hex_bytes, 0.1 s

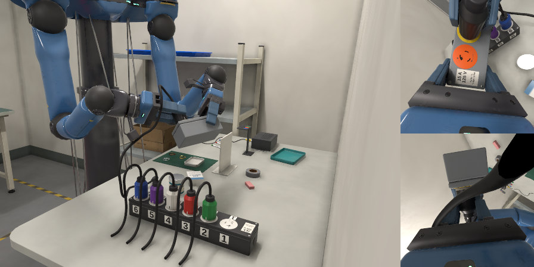R -57 178 837, 91 21 36, -40 72 57, 37. L 25 219 847, -14 63 -76, -32 70 64, 74. Base. Camera 471, 1 27 96, 100 -4 0

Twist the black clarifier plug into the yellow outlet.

8048038028797EB828B7680080080080080080050F800800800
